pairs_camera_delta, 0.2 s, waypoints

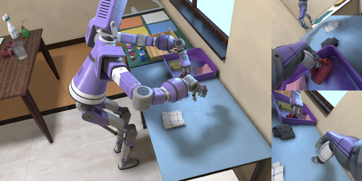R 372 38 1372, 16 72 67, 68 -57 46, 37, tips 15 21 124, 21 73 125, 4 73 125, -13 73 122. L 355 -117 1651, 16 82 54, -21 -51 84, 2, tips 15 -33 125, 23 -51 126, 1 -50 127, -12 -46 121. Base. Camera 1876, -13 -74 -66

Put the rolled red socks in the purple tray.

R: thumb thumb_x=+0 thumb_y=+0 thumb_z=+0 index index_x=+0 index_y=+0 index_z=+0 middle middle_x=+0 middle_y=+0 middle_z=+0 ring ring_x=+0 ring_y=+0 ring_z=+0 | L: position x=+0 y=+0 z=+3 rotation rx=-1.6 ry=+0.3 rz=+0.0 grip=-2 thumb thumb_x=+3 thumb_y=-28 thumb_z=-11 index index_x=-4 index_y=+18 index_z=-8 middle middle_x=+4 middle_y=+11 middle_z=-6 ring ring_x=+0 ring_y=-1 ring_z=+0
